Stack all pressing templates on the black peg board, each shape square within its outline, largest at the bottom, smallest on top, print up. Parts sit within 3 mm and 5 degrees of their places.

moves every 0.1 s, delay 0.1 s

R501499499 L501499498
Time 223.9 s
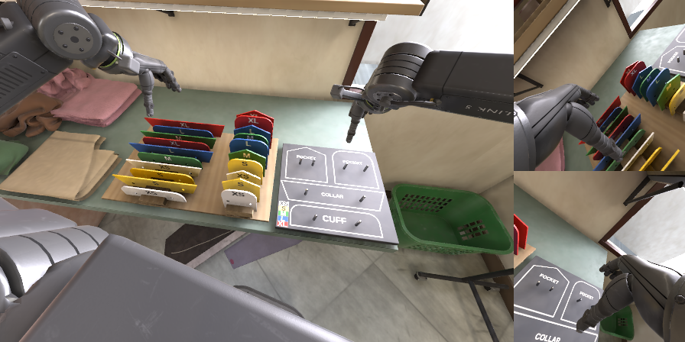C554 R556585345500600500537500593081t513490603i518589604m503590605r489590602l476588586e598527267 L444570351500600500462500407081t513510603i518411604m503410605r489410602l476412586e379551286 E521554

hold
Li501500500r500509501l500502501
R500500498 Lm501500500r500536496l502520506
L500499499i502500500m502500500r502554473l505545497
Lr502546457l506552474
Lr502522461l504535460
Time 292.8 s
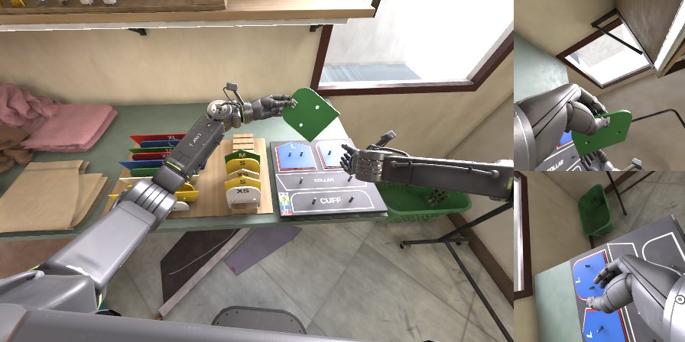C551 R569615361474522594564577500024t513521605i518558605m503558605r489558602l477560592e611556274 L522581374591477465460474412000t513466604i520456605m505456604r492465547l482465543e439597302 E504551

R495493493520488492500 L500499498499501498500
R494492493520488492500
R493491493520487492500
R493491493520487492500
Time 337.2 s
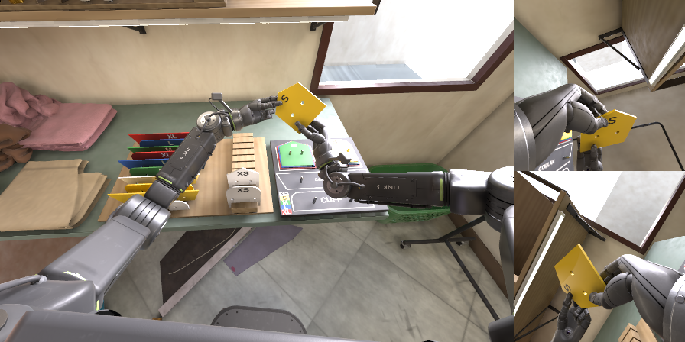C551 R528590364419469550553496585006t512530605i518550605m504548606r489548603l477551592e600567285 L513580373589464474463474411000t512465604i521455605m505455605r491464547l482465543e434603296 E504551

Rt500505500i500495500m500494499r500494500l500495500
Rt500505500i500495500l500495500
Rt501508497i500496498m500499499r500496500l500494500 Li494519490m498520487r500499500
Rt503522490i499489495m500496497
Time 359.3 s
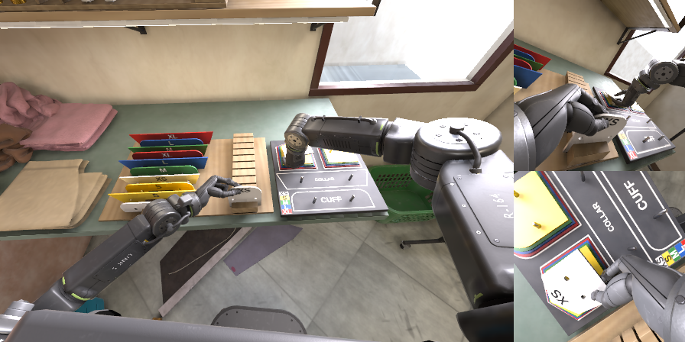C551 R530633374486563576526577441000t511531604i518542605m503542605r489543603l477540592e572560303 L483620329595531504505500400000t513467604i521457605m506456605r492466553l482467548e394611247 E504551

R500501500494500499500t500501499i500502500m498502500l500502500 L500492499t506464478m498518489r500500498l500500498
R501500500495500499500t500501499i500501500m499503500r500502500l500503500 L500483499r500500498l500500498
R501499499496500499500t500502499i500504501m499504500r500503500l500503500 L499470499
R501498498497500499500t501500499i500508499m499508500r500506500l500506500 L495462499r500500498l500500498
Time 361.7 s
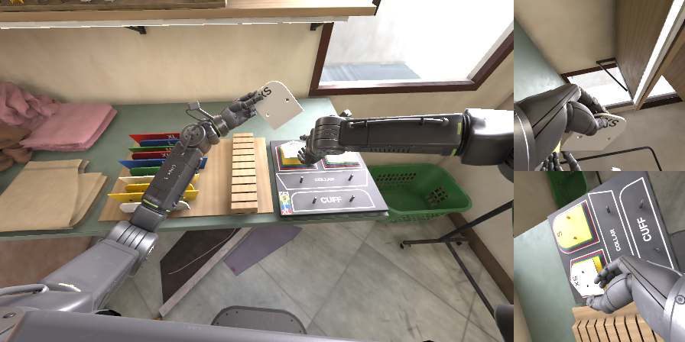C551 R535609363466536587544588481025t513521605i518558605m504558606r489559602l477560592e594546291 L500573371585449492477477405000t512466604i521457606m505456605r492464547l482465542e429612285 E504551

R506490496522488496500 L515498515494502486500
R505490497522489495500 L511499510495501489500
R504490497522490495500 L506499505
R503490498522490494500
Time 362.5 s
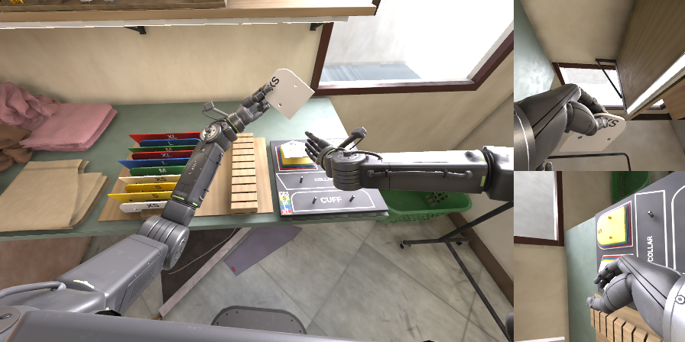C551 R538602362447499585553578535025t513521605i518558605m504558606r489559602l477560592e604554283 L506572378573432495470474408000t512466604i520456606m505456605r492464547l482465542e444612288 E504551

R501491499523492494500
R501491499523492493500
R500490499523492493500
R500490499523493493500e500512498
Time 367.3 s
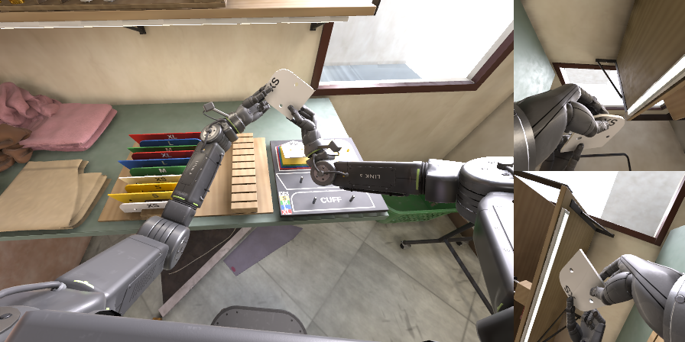C551 R522583370421455542548497588000t515536604i518548606m503543604r490539602l477542592e593569290 L506573378573432496470474408005t512470605i520452606m505452605r492464547l482465542e444612288 E504551

Lt501505500r500501505l500501503
Rt501532479 Lt501502500r500501504l500502505
hold
L500499498t500499500r500500502
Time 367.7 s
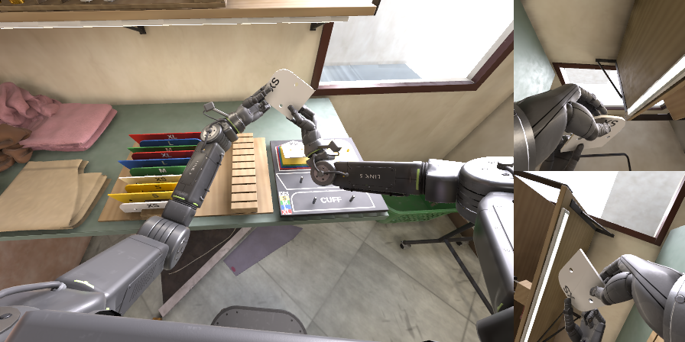C551 R522583370421455542548497588000t515536604i518548606m504543604r490539602l477542592e593569290 L506573378573432496470474408015t513475605i520447606m505448605r492466552l482467546e444612288 E504551

Ll501500502
Lr500500502
hold
Lr500500502l500500501
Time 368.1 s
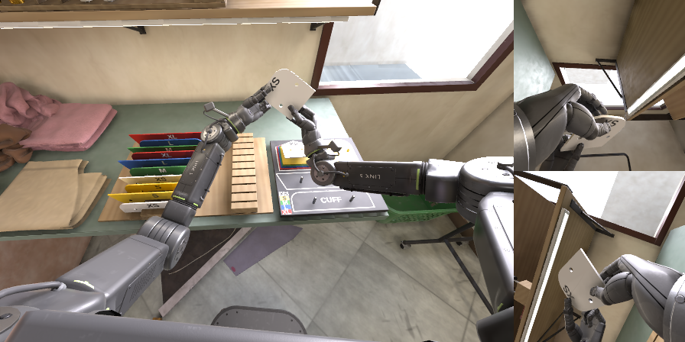C551 R522583370421455542548497588000t515536603i518548606m504544604r490539602l477542592e593569290 L507573378573432496470474408014t513474605i520447606m505448605r492466554l482467549e444612288 E504551

Lr499500502
Rt500532480i498476487m501491496r500496498 Lr499500503
L495503499
L487511500
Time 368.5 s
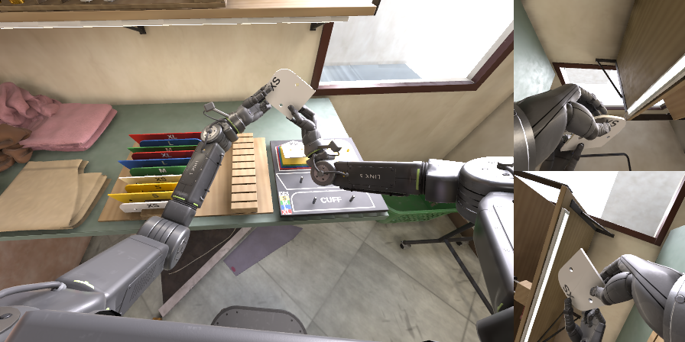C551 R522583370421455542548497588000t515536604i518548606m505544605r490539602l477542592e593569290 L506573378573432496470474408014t513474605i520447606m505448605r491466556l482467550e444612288 E504551

Rt499532480m499491495r501498499 L477520502500500502500
L469526505500500506500r500500499
R500500499499501500500 L466526507499500511500
R503502499498501501500 L468520508498500517500
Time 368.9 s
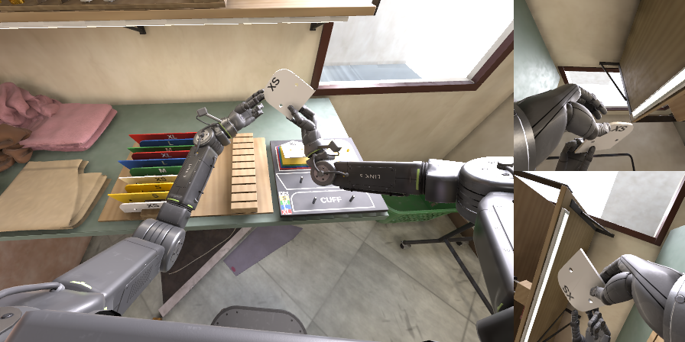C551 R522583370421455542548497588000t515536604i518548606m505544605r490539602l477542592e593569290 L499579379576435496471472408014t513474605i520447606m505448605r491466556l482467550e442613287 E504551

R506505499495502502500r501497498 L473514509498500522500
R510507500493503504500 L476509509498499524500
R513510500490504505500 L479508508498499525500
R516512500489505507500 L480506508498499525500
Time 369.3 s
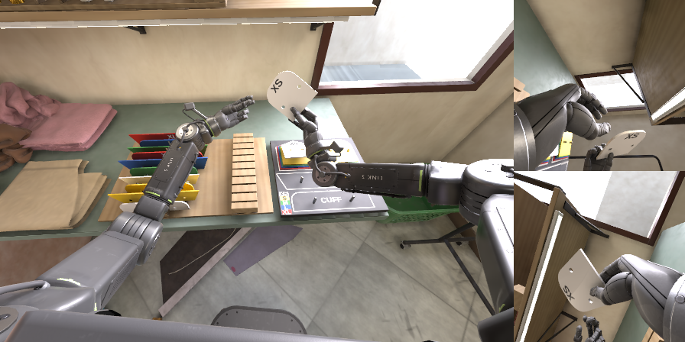C551 R524585370423456546550503586000t515536604i518548606m505544605r490539601l477542592e594569289 L491585383589454497479465409014t513474605i520447606m505448605r491466556l482467550e430609289 E504551

R519514500487506508500 L481505508498500525500
R520515501486507508500 L482504508498500526500
R520515501485507508500 L483504508498500526500
R520515501485507508500 L483504508498499526500
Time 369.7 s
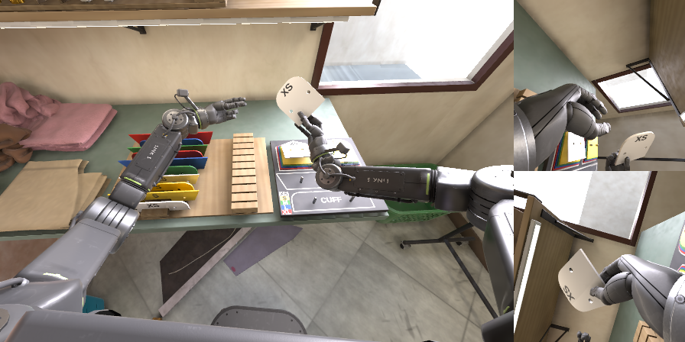C551 R531589371431457558555520581000t515536604i518548606m505544605r490539601l477542592e597570287 L486588386598481498490458410014t513474605i520447606m505448605r491466556l482467550e418601293 E504551

R520515501485507509500t498532480 L483504508498499526500
R520515501485507509500e507496495 L483503508498499526500
R521514501485507509500 L482503508498500526500
R520514500484507509500 L481503507498501526500
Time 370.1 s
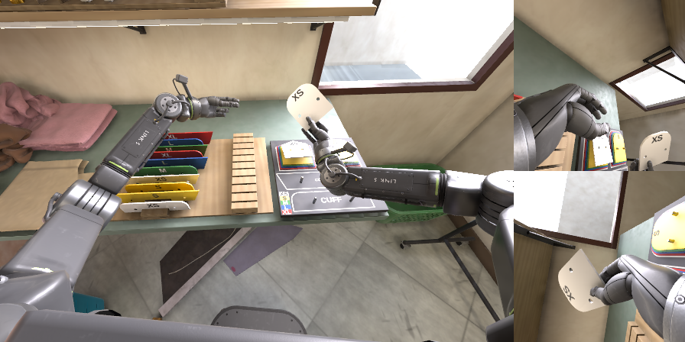C551 R538595372440461570558539571000t515536604i518548606m505544605r490539601l477542592e599570284 L480591389600510499503456410014t513474605i520447606m505448605r491466556l482467550e412591297 E504551

R520513500484507509500 L480504507499501525500
R520513500484508509500 L478504507499501525500
R520512501484508509500 L477505506500502526500
R520512501484508509500 L475505506500502526500
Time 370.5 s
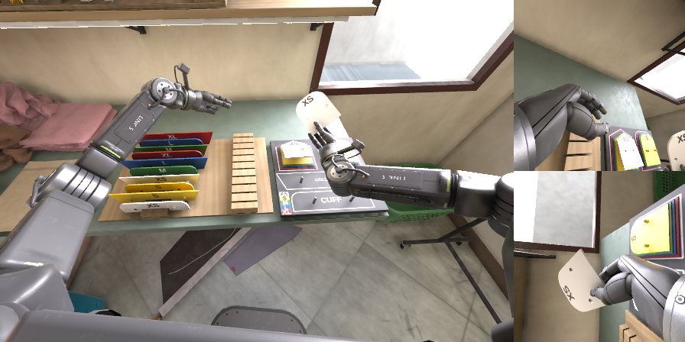C551 R545600373450469581558557558000t515536604i518548606m505544605r490539601l477542592e602568282 L474593392593537497515457411014t513474605i520447606m505448605r491466556l482467550e410582301 E504551

R519511501484508509500 L474505506501503526500
R518511500484508509500 L473504506501503525500
R518510500484508509500 L472505505501504525500
R518509500484509509500 L470505505501505525500
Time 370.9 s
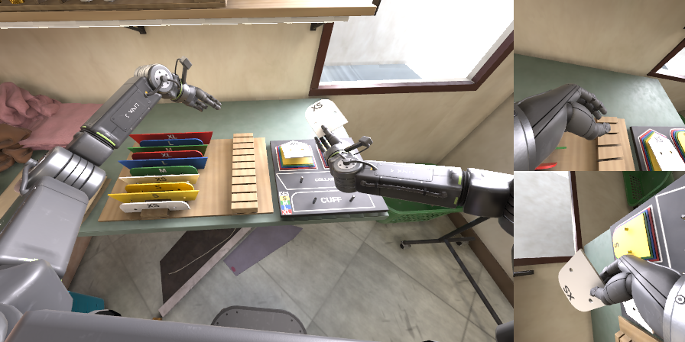C551 R552605374462481591555574538000t515536604i518548606m505544605r490539601l477542592e604566281 L463596394576565495524465409014t513474605i520447606m505448605r491466556l482467550e409573304 E504551

R517509500484509509500t497531480i498475486r500498499 L468506504502506525500
R517508500484509509500 L467506504502506525500
R516508500484509509500 L466506503502507525500
R516508499484509509500 L464506503502507525500
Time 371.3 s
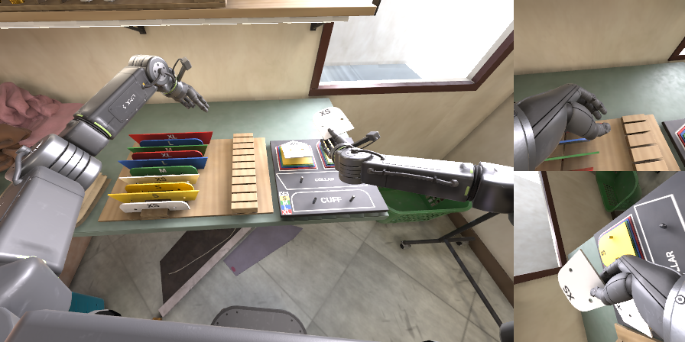C551 R558609374472495596549585519000t514536604i518548605m505544605r490540602l477542592e605562280 L452599396554584492526474407014t513474605i520447606m505448605r491466556l482467550e410568306 E504551

R516508500485508509500 L463506502503508524500
R516510500485508508500 L462506501503509524500
R516511500485508508500 L461507501503509524500
R515514500485509508500 L461508501503509524500
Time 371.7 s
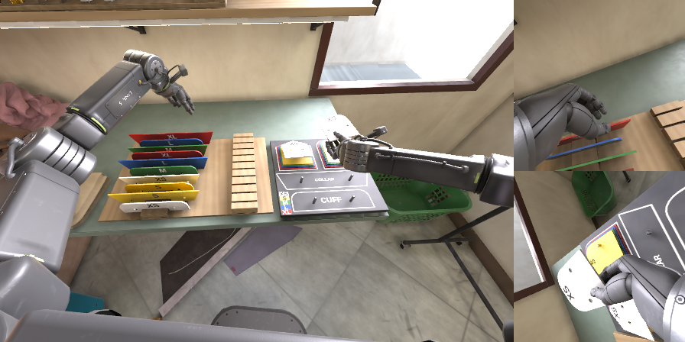C551 R564613374481509598542591499000t514536604i518547605m505544605r490540602l477542592e606560280 L439602397529595491522484404014t513474605i520447606m505448605r491466556l482467550e409565306 E504551

R515518500486508508500 L460510500503509523500
R514522500486508508500 L461511500503510523500
R513526500488507507500 L460514500503510523500
R510528500490506505500 L460517500503509523500
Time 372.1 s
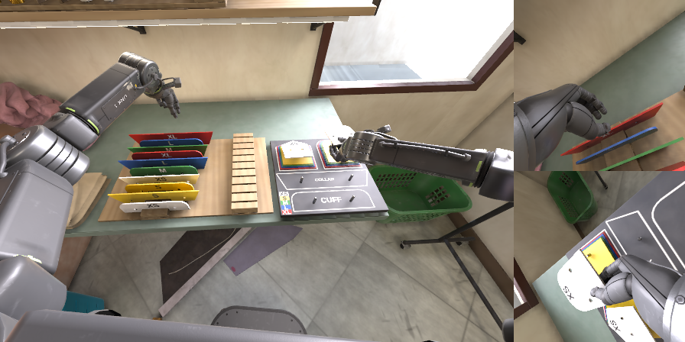C551 R569619374488522597533593483000t514536604i518547605m505544605r490540602l477542592e605559281 L427606398506600493516492402014t513474605i520447606m505448605r491466556l482467550e407564305 E504551

R507527499493504503500 L461522500503509522500
R504522499496502502500 L463528500503508520500
R502515498 L469531499502507516500
Rt497531481m499492496r501496498 L478530498502504511500
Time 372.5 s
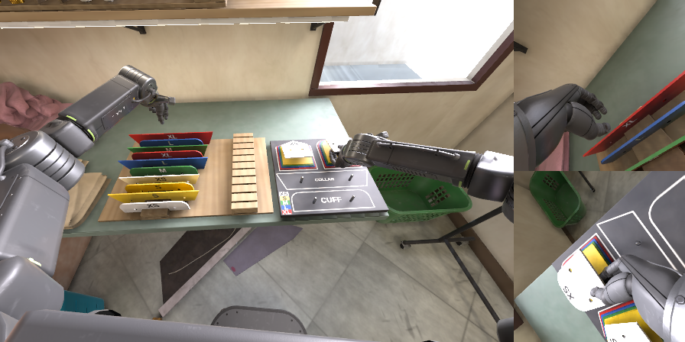C551 R571628375491529595528593475000t514536604i518547605m505544605r490540602l477542592e603562283 L413613399481598497507498400014t513474605i520447606m505448605r491466556l482467550e405566304 E504551

R500503498 L488522498501503506500
hold
hold
hold
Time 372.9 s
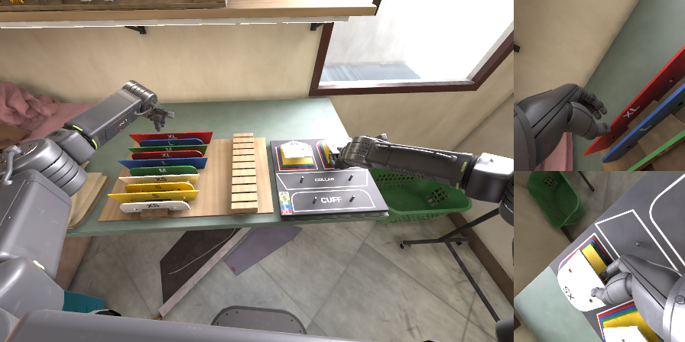C551 R571629374491529595528593474000t513536604i518547605m503544605r490540602l477542592e603563283 L408621399474597499504499400014t513474605i520447606m505448605r491466556l482467550e405569303 E504551

hold
hold
hold
R501499499 L501499499
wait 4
R500498499498501498500
R499499498497502496500e493494507
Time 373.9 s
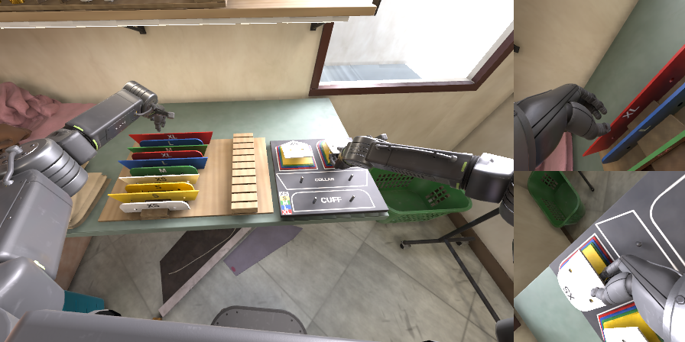C551 R571629375491529595528593474000t513536604i518547605m503544605r490540602l477542592e603562283 L409621399474597499504500400014t513474605i520447606m505448605r491466556l482467550e405569303 E504551

R499501498495502495500
R499504499494502496500
R499504500492501497500t497531481r500497498
R500503500490501498500 L501499498
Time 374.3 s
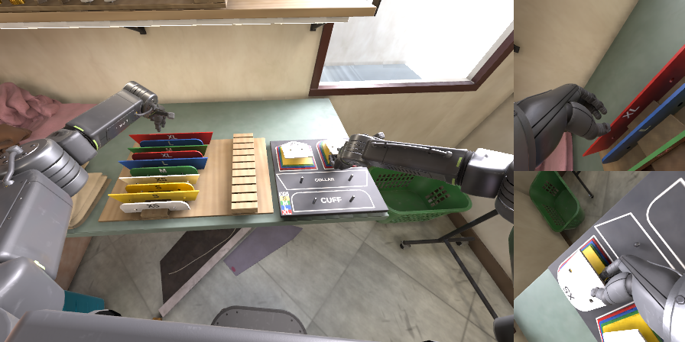C551 R571630374494534594532590470000t513536604i518547605m503544605r490540602l477542592e601561285 L409621399474597499504500400014t513474605i520447606m505448605r491466556l482467550e405569303 E504551

R500502499487500498500
R500502500485500499500
R500502500483500499500
R499501501483500499500
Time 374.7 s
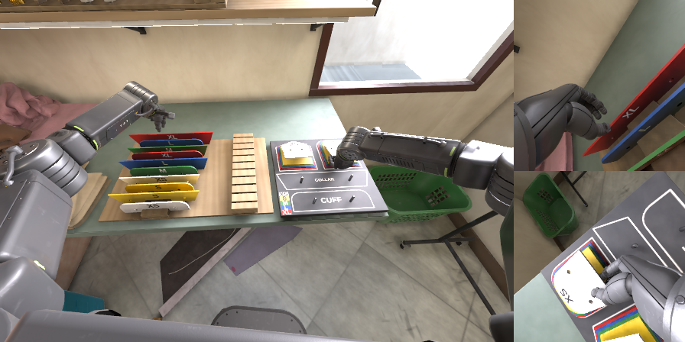C551 R571632374495546589533584458000t513536604i518547605m502544605r489541602l477542592e597560288 L409621399474597499504500400014t513474605i520447606m505448605r491466556l482467550e405569303 E504551

R500501500484500499500
R500502500486500499500t499523488i499480490m501493496
R500502499489500500500t498509497i500493498m501497499r501498499
R500501499492500500500t500500499i500501500m500501500r500500499
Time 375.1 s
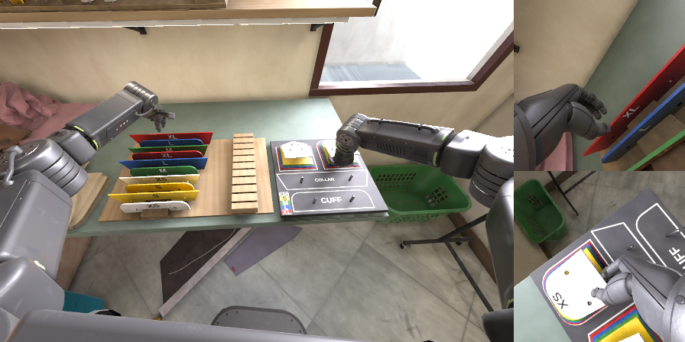C551 R571632375496561579534576444000t513535604i517547605m502544606r489543603l476543592e593559292 L409621399474597499504500400014t513474605i520447606m505448605r491466556l482467550e405569303 E504551

R500500499494500500500t500500499i501502500m500502500r500501500l500501500
R500499499496500499500t500500499i500502500m500502500r500501499l500503500
R500499499496500499500t499499500i500502500m500503500r500502500l500504500
R500498498t499495500i500504499m500506499r500505500l500507500
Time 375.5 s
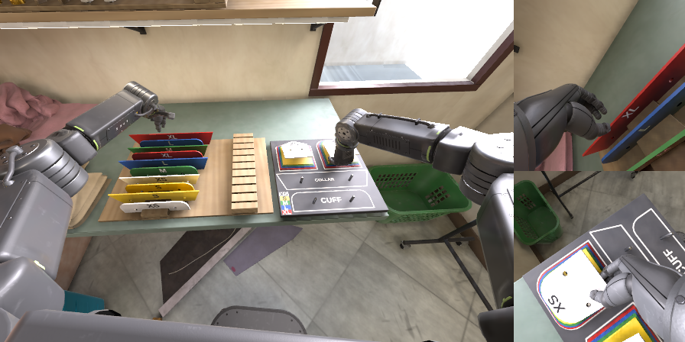C551 R571633375495567574534571438003t513532604i518551606m502546606r489544603l476543592e590560293 L409621399474597499504500400014t513474605i520447606m505448605r491466556l482467550e405569303 E504551

R500498494498500500500t499494500i500504499r500510500l500510500
R501498489t499494501r500507500l501506500
R502499484t500497500m501501500r500504500l501505500
R502499482i500499500
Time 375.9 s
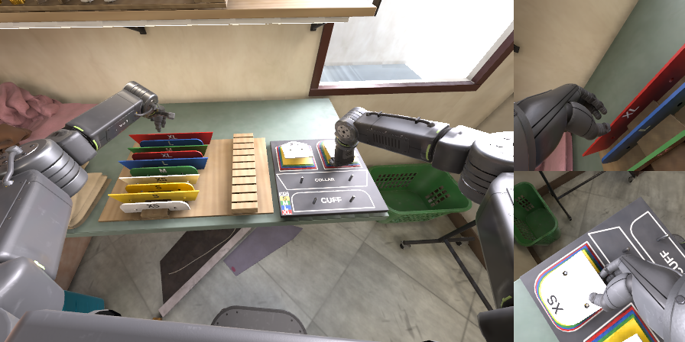C551 R571633373496569573534569436015t512526604i518555605m502552605r489553602l477553592e592559293 L409621399474597499504500400014t513474605i520447606m505448605r491466556l482467550e405569303 E504551

R502499482t500501500l500501500
R500498483
R494493483
R486488483501500500500t500498500i500501500m500503500r500502500l500503500e505490497
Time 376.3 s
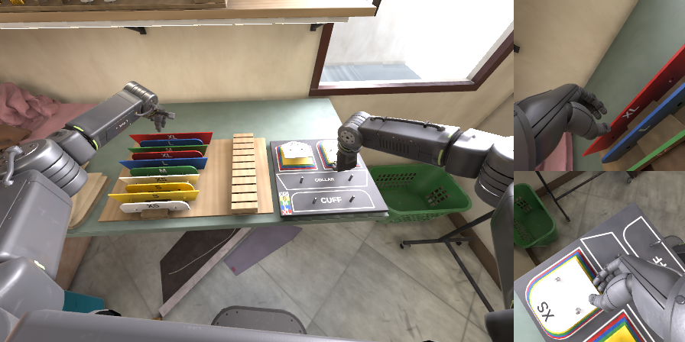C551 R571632367496569573534569436014t512527604i518554605m503552605r489553603l477554592e596558290 L409621399474597499504500400014t513474605i520447606m505448605r491466556l482467550e405569303 E504551

R472485485502501501500i500501500e499489501
R460486486502501501500e490491508
R450488488502501501500
R445491489503501501500
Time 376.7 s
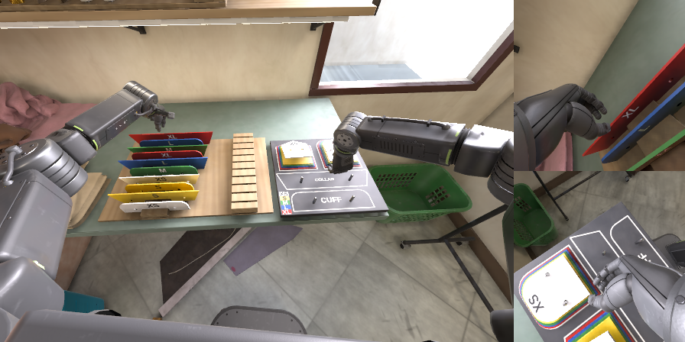C551 R562628363496567574533571437018t512525604i518555605m503554605r489555603l477557592e594554291 L409621399474597499504500400014t513474605i520447606m505448605r491466556l482467550e405569303 E504551

R443494492503501501500
R444498493503501501500
R447502495503501501500
R451505497503500501500
